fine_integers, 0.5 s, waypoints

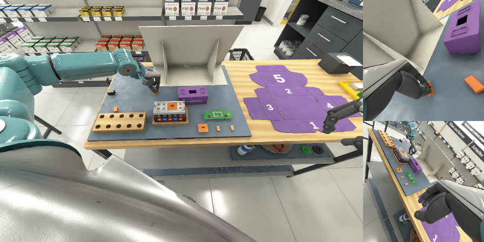R 443 -227 210, 0 0 -100, 57 82 0, 22, tips 15 28 124, 23 65 125, 6 65 125. L 523 389 28, 0 0 -100, -100 7 0, 0, tips 15 -36 124, 17 -54 126, 7 -43 74. Base. Camera 137 34 477, 50 27 -82, 47 -88 0
44329,-22710,21009,-9431,-29961,-19,2191,1533,2829,12430,2345,6511,12537,592,6531,12530,52284,38943,2819,-21374,23005,-63,0,1515,-3636,12438,1661,-5356,12578,654,-4345,7402,0,0,0

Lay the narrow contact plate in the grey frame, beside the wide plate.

44351,-22695,21005,-9429,-29960,-16,2111,1547,2874,12434,2439,6480,12538,588,6447,12527,51927,38211,4158,-21801,22664,-158,0,1613,-4306,12325,1752,-4824,12426,656,-4353,6838,9,-33,1
